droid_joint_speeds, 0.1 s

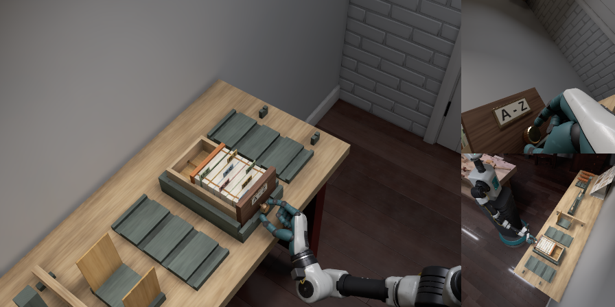R joints 13 10 45 -124 -64 -156, 545 -377 919, 95 -30 0, -26 -81 53, 16, tips 15 25 124, 15 69 126, 6 44 74, -10 40 66, -22 39 59. Torso joints 416. Base. Camera 305 369 2123, 26 -58 -78, -94 -34 -6

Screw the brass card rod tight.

[-0.01, -0.02, 0.04, 0.05, 0.03, 0.00, 0.91, 0.000, 0.000, 0.000, 0.000, 0.000, 0.000, 0.000, 0.000, 0.000, 0.000, 0.000, 0.000, 0.000, 0.000, 0.000, 0.000, 0.000, 0.000, 0.00]
